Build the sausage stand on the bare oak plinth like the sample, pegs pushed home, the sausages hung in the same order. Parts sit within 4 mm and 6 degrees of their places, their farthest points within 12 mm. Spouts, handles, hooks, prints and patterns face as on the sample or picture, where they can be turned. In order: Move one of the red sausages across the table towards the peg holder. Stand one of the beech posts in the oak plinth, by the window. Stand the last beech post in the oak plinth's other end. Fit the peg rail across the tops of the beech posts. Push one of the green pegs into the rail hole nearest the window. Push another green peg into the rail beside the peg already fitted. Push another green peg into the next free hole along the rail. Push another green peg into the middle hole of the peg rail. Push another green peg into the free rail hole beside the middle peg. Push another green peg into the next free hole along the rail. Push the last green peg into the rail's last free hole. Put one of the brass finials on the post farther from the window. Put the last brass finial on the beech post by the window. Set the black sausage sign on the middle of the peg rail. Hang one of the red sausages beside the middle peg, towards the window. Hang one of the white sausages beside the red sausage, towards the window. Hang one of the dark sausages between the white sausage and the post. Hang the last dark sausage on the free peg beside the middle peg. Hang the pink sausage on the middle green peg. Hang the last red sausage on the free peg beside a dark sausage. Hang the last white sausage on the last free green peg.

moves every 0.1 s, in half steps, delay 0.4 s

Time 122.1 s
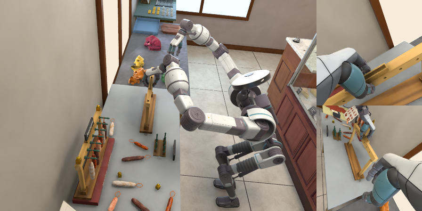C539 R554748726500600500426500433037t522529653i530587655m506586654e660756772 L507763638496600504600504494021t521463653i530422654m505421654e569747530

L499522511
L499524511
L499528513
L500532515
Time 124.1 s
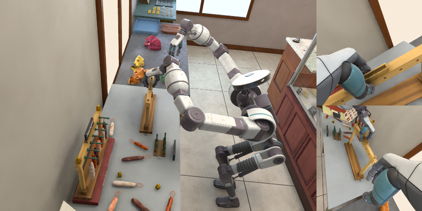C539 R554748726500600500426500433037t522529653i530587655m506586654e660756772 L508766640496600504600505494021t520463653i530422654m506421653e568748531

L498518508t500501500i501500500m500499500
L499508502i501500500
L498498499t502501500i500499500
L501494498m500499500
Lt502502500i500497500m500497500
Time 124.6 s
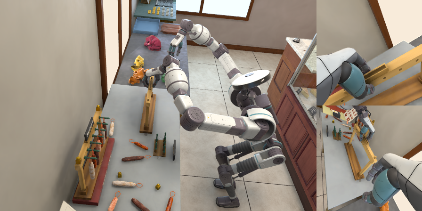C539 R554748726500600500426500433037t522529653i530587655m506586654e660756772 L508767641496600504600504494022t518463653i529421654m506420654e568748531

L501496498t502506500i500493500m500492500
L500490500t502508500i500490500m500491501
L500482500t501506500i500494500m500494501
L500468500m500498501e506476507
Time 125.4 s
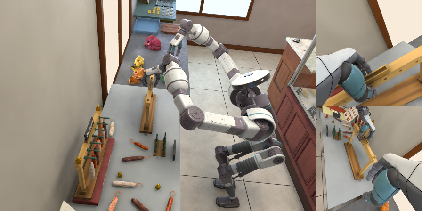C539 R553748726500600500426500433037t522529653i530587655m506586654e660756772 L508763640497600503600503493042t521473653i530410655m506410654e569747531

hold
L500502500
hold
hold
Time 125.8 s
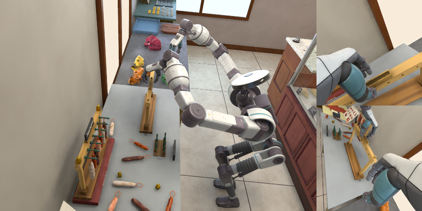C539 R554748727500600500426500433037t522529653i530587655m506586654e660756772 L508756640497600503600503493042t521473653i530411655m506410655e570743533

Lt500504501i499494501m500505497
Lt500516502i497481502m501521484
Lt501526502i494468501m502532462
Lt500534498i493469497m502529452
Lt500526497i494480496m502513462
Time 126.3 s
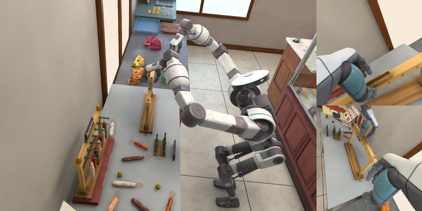C539 R554748726500600500426500433037t522529653i530587655m506586654e660756772 L508756640497600503600503493042t521473653i530411655m506411655e570743533

Li497492497m501503476
Lm500501489
Lm500500494
L501500498t501495501i500502500
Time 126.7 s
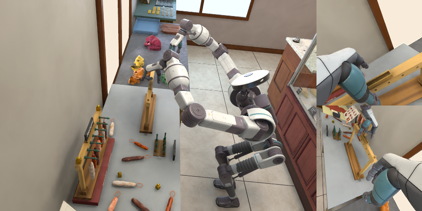C539 R553748726500600500426500433037t522529653i530587655m506586654e660756772 L507756640497600503600503493072t521504654i523378655m508445610e570743533

L503498488t500492501i499505501
L508494473t500489501i500507500
L518490447t500489500i500506499
L529486423498500499500t500489500i500506499e518496429
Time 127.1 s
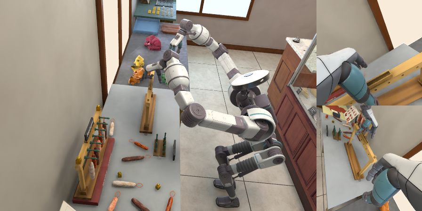C539 R554748726500600500426500433037t522529653i530587655m506586654e660756772 L508756640497600503600503493083t521513652i522374654m508446594e570743533

L535482406t500489500i500507499e525496414
L537478402499500497500t500489500i500509500e528496416
L537484402t500489500i500510500e530502417
L536488404497500496500t500489500i500511500
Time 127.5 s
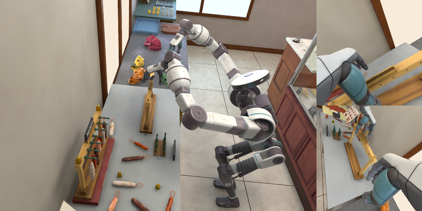C539 R553748727500600500426500433037t522529653i530587655m506586654e660756772 L509755635497600503600504493066t522502653i522384655m508445593e571743527

L535500406t500490500i500511500
L536512409t500491500i500511500
L534528412497500496500t500491500i501511500e537526420
L533540416t500491500i501511500e540526424
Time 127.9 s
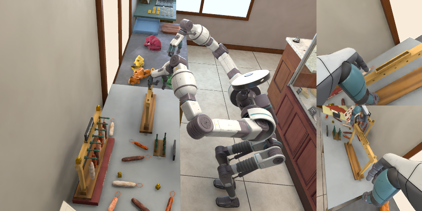C539 R554748726500600500426500433037t522529653i530587655m506586654e660756772 L518751612497600502600503493045t522487653i522396655m508445593e576743509

L527554422t500491500i501511500e541534426
L520564428500500496500t500491500i500505500
L508572431t500497500i500504500
L498576433499498497500t500497500
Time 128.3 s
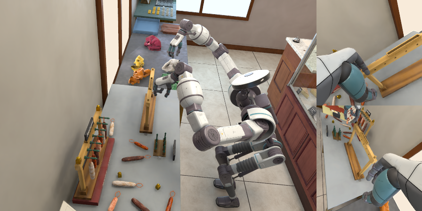C539 R554748726500600500426500433037t522529653i530587655m506586654e660756772 L525755593498600501600502493027t522475653i522409655m508445593e584747492

L490582436t500497499i501506499m500500499e539544445
L482584439t500499500i500501500m500501500e542542449
L480584440t500499500m500501500
L481584442
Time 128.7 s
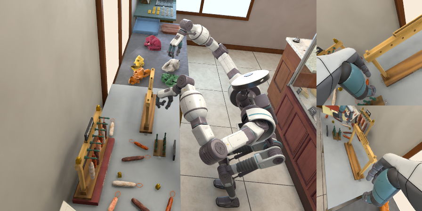C539 R554748726500600500426500433037t522529653i530587655m506586654e660756772 L529768578499600501600501493015t522467653i523417655m508445593e593756476

L483580450
L486572463m500499500
L492554479
L499536493e511508490
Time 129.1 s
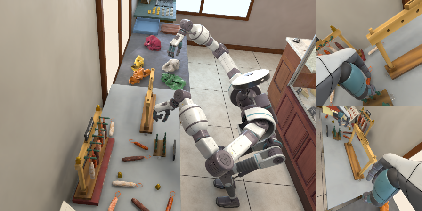C539 R554748726500600500426500433037t522529653i530587655m506586654e660756772 L525786565500600501600500494012t522466653i523419655m508446593e601766465

L500516500
L500504500
hold
hold
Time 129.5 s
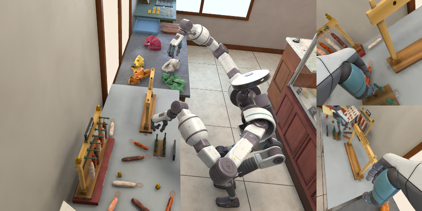C539 R553748726500600500426500433037t522529653i530587655m506586654e660756772 L523799558500600501600500494013t522465653i523419655m508446593e607774459

L500504500
L500510500
L500518500
L500526500498500499500
L500530500
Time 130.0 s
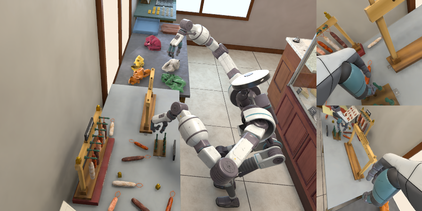C539 R554748726500600500426500433037t522529653i530587655m506586654e660756772 L523801558500600501600500494013t522465653i523419655m508445593e607774459

L500530500
L500530500
L500532500
L500532500
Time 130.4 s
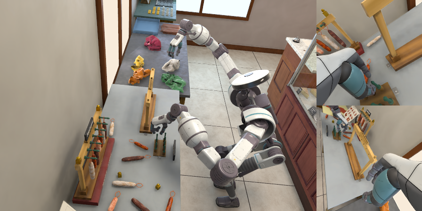C539 R554748726500600500426500433037t522529653i530587655m506586654e660756772 L523805558500600500600500494013t522465653i523419655m508445593e608775459

L500532500
L500532500
L500528500
L500520500e504500497
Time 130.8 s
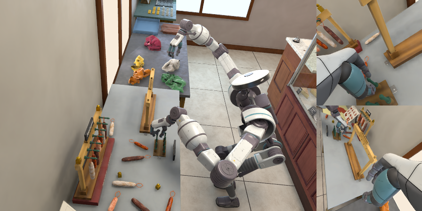C539 R554748726500600500426500433037t522529653i530587655m506586654e660756772 L523812558500600500600500494013t522465653i523419655m508445593e608778458

L500514500
L500506500
Lt500498500i500502500
Lt500495500i501505500
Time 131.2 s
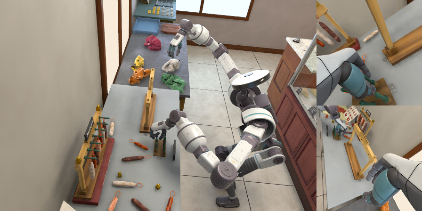C539 R553748726500600500426500433037t522529653i530587655m506586654e660756772 L523818558500600500600500494013t522465653i523419655m508445593e609781458

L500498500i501505500
Lt500495500i501506500
L500500500t499496500i500505500
Lt499496500i500505500
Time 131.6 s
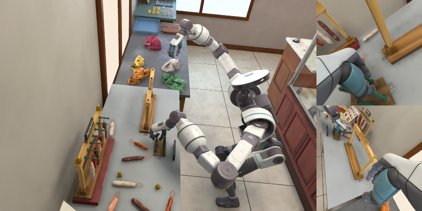C539 R554748726500600500426500433037t522529653i530587655m506586654e660756772 L523820558500600500600500494011t522464653i523419655m508445593e609781458

Lt500496500i501505500
Lt500495500i501506500
Lt500495500i500504500
Lt500499500i500502500
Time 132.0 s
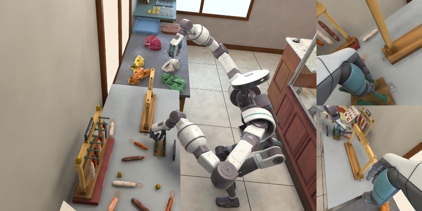C539 R554748726500600500426500433037t522529653i530587655m506586654e660756772 L523819558500600500600500494002t521459653i524426655m508445593e609781458

Lt501496499i501506498m500500499
Lt501492497i502511496m500501496
L500492500t501488496i502513495
L502480501m500500496
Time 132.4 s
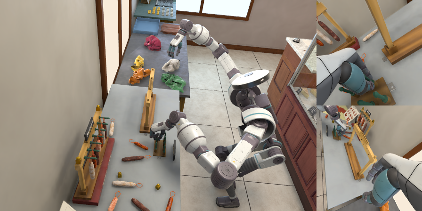C539 R553748726500600500426500433037t522529653i530587655m506586654e660756772 L523819558500600500600500494000t521455654i524430656m508445593e609781458

L501462503499500502500t501488496i502513496m500500496
L501450507498502504500m500500496
L504448524498504510500m500500496
L508452548495506515500
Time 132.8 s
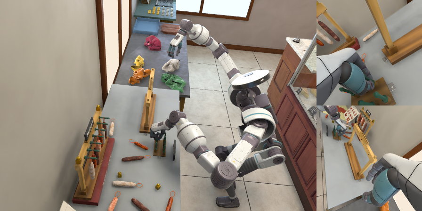C539 R553748726501600500426500433037t522529653i530587655m506586654e660756772 L523818558500600500600500494000t521454653i524431655m508446589e609781458

L511460571493508525500m500500496e463484531
L512466587490510531500e456486537
L515470595488512534500m500500496e450490545
L515468595490514535500e449490551
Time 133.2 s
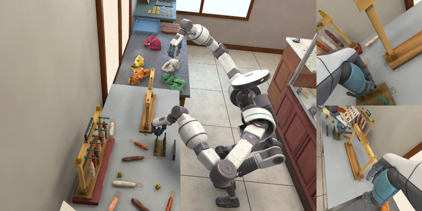C539 R554748726500600500426500433037t522529653i530587655m506586654e660756772 L523809561495600499600505492000t521454653i524431655m508446585e607778459

L516472594490514535500m500499498e450490556
L515474595490512535500e446492559
L515474595490512535500e445494565
L513474594490514535500e448496568
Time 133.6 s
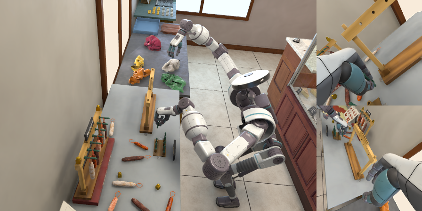C539 R553748727501600500426500433037t522529653i530587655m506586654e660756772 L525801579472596493595526483000t521454653i524431655m509446580e598775467

L513470594490514535500e450490574
L514474593490512535500e451490576
L514474593490512535500e455488578
L512476592488512534500e458488580
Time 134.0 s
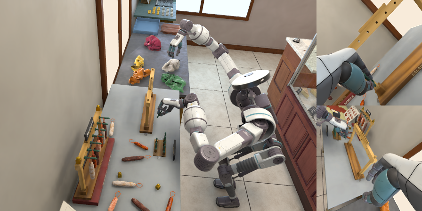C539 R554748726501600500426501433037t522529653i530587655m506586654e660756772 L527795596451587490585545474000t521454653i524431655m509445579e587773480

L512474592488512534500e462486582
L512474592490514535500e467490580
L512474592490514535500e472486579
L510476591490514535500e475486577
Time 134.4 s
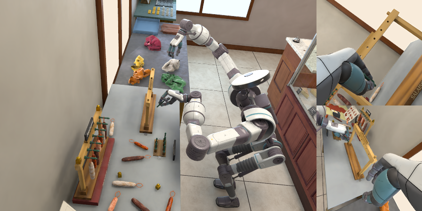C539 R554748726501600500426500433037t522529653i530587655m506586654e660756772 L529788616430570490568563463000t521454653i524431655m509445579e577771496

L510476591490514535500e480482581
L510476591490512535500e481482575
L510474591490514535500e486478573
L510478591490514535500t503488497m500499499e488482572
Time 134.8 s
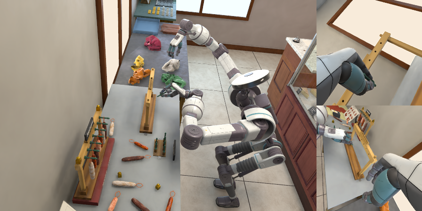C539 R553748726501600500426500433037t522529653i530587655m506586654e660756772 L531781638412547492544575450000t521454653i524431655m509445579e570768513

L507474589490514535500e492480569
L503478583491512533500e495480564
L489482566493510525500e498482543
L477488544495508515500e500488524
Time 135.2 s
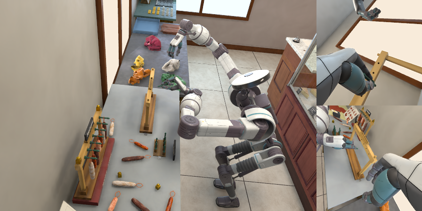C539 R554748727501600500426501433037t522529653i530587655m506586654e660756772 L533776656403526497522579443000t521454653i524431655m509445579e565764530

L473494520498504508500e500494509
L476498504
L487500500
hold
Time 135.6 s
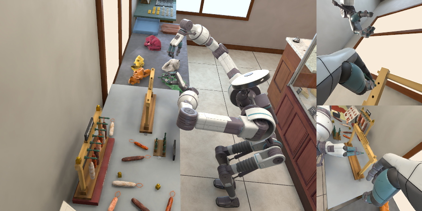C539 R554748727500600500426500433037t522529653i530587655m506586654e660756772 L532769674400501505498577436000t521454653i524431655m509444578e564760544

L500500500
hold
hold
L498500499500502500500
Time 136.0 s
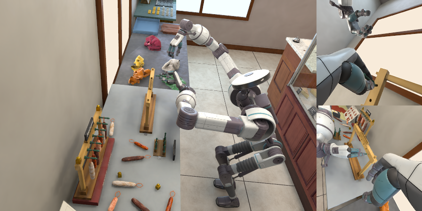C539 R553748726500600500426500433037t522529653i530587655m506586654e660756772 L528769676400499506495577436000t521454653i524431655m509444578e564759545

L496500498499506502500
L494498499499508502500
L490498498499508502500
L485498500
L482500500500504500500
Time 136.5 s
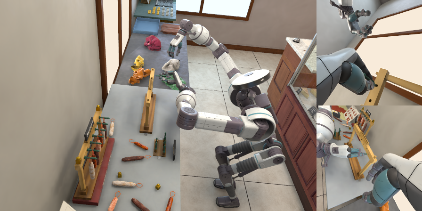C539 R554748726500600500426500433037t522529653i530587655m506586654e660756772 L528769676400499507495577436000t521454653i524431655m509444578e564759544

L484500501
L488500501e501494498
hold
hold
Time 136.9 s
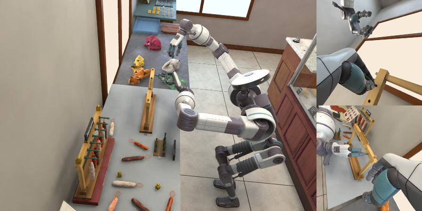C539 R554748726500600500426500433037t522529653i530587655m506586654e660756772 L526768676401498511491576436000t521454653i524431655m509444578e565759541

hold
hold
L496500500t502485495i503515494
L494498499501502498500i503516494
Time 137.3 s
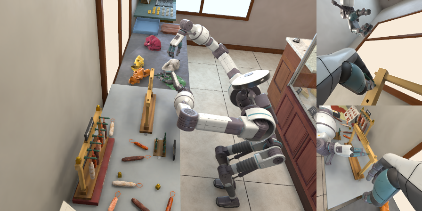C539 R554748726500600500426500433037t522529653i530587655m506586654e660756772 L524768676401498512490576436000t521454653i524431655m509444578e565759541

L485498500500502496500
L477498498500502496500
L470500499e501500494
L462502500e501496498
L455502501499500497500
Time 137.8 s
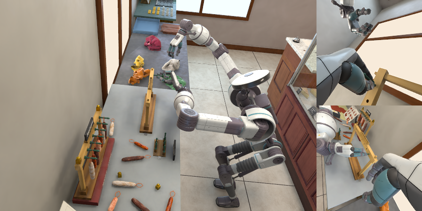C539 R554748727500600500426500433037t522529653i530587655m506586654e660756772 L523768676401498513490576436000t521454653i525431655m509444578e565759540

L456502499
L463502498
L472502498
L474502499
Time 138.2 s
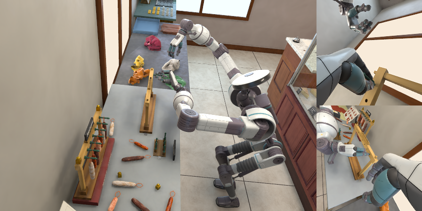C539 R554748726500600500426500433037t522529653i530587655m506586654e660756772 L520768676401500514491577436000t521454653i525431655m509444578e565759539

hold
hold
L481502498t501492498i501508497
L487502499t500501500i500501500
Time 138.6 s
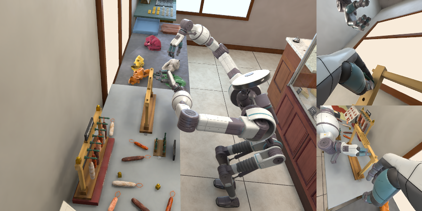C539 R554748726500600500426500433037t522529653i530587655m506586654e660756772 L516768677401502515492576436000t521454653i525432655m509444578e565759539

L494500499i500499500e501492503
L498500499t500501500
L498500499t500501500i500499500
L500498500t500501500
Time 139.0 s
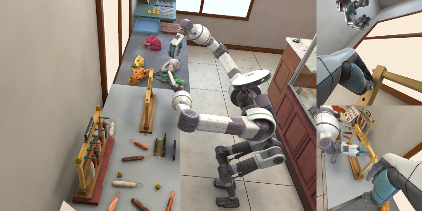C539 R554748726500600500426500433037t522529653i530587655m506586654e660756772 L516768677401502515492576436000t521454653i525431655m509444578e565759539

L507498499t500505500i499495500m500500501
L518500500t500510500i498490499m500501506
L536500499t500511500i498489499m500502509e500500500
L554500499t501506500i499493500m500504507e501492503
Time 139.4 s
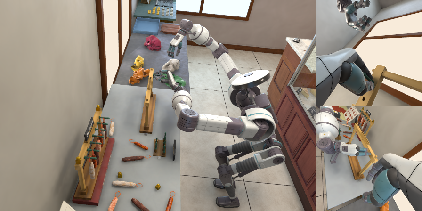C539 R553748727500600500426500433037t522529653i530587655m506586654e660756772 L516768677401502514492577436000t521456653i525429656m509444578e565758539

L563500497501500498500m500500506e501492507
L565502493502498496500m500499506e499500506
L559504488502496490500t500499500e499502506
L551506482503494484500e499502502
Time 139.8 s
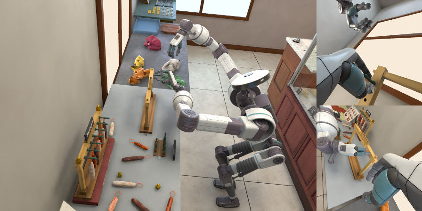C539 R553748726501600500426500433037t522529653i530587655m506586654e660756772 L520768676401502514492576436010t521464653i523421655m509445584e565759539

L540510475507490477500e497512501
L534512470507486470500m500500501e496518503
L528516464509486467500e498518504
L523516460509486467500
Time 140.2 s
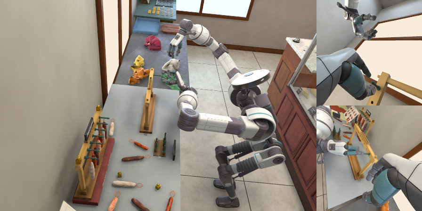C539 R554748727500600500426500433037t522529653i530587655m506586654e660756772 L532768675401503514494577437014t522466653i523418655m509446591e565758540

L514514456508486468500
L509514451508486468500e499520478
L501514445508488468500e504516469
L493512439507488470500e506516459
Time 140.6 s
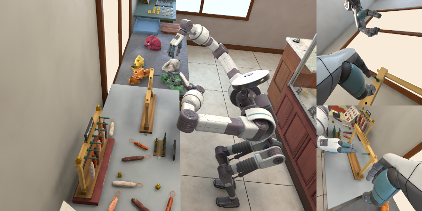C539 R554748726500600500426500433037t522529653i530587655m506586654e660756772 L541772668403524506516579441013t521465653i523418655m509445593e564761540

L484514435506488472500e508522451
L478512430506488472500e511518439
L469514424506488472500e515518430
L463512419506488474500e519518425
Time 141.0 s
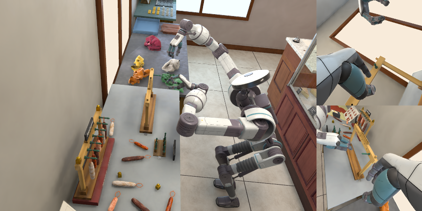C539 R553748727500600500426500433037t522529653i530587655m506586654e660756772 L544776658411546500539576449013t521465653i523418655m509445593e565765534

L458512414506490474500e526520417
L456512411506490474500e530518412
L455512406507490477500e535516410
L458512405507490477500e538514418
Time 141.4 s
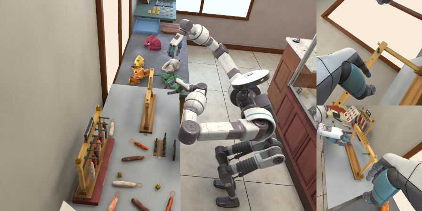C539 R553748727500600500426500433037t522529653i530587655m506586654e660756772 L540779643423563496559568456013t521465653i523418655m509445593e567769521

L463512405506490474500e541514418
L467514405506490474500e544510421
L472514405507490477500e546506425
L474514404507490477500e547506432
